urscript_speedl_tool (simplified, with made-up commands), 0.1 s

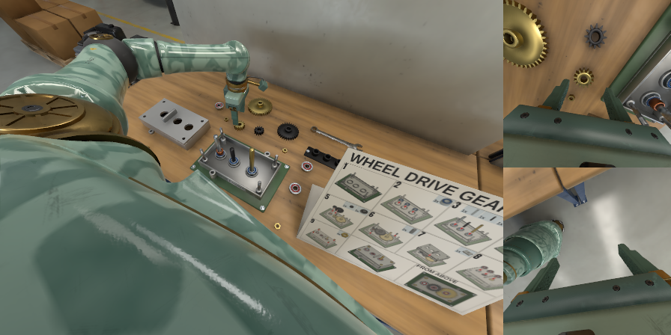R 445 409 -356, 0 100 -1, 77 -1 -64, 110. L -50 466 502, -2 100 0, -30 -1 -95, 64. Base. Head 40 60. Camera 538, 0 87 50, 100 0 0

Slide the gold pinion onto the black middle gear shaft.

right: speedl(in_tool([0.000, 0.000, 0.000, 0.00, 0.00, 0.00]), a=5)
right: rq_move(0)
left: speedl(in_tool([0.000, 0.000, 0.038, -0.01, 0.08, 0.00]), a=5)
left: rq_move(106)
set_base([0.000, 0.000, 0.00])
set_head([0.00, 0.00])
